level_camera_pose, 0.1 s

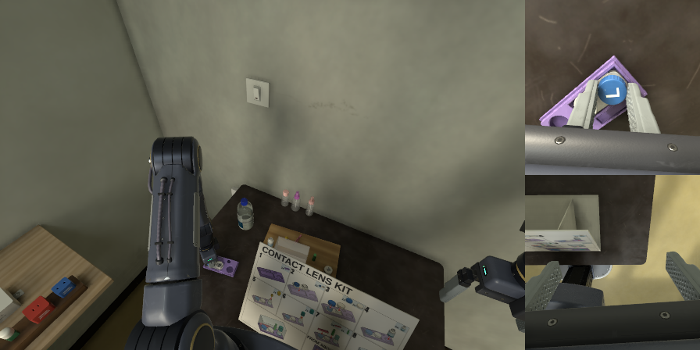R 401 468 140, 0 100 0, 91 0 -40, 110. L -201 850 421, 0 100 0, -46 0 89, 29. Base. Camera 1589, 0 69 72, 100 0 0
R600617285500600500591500460110 L450713355500600500454500589029 B500500500

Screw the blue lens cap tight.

L450713355500600500454500589000
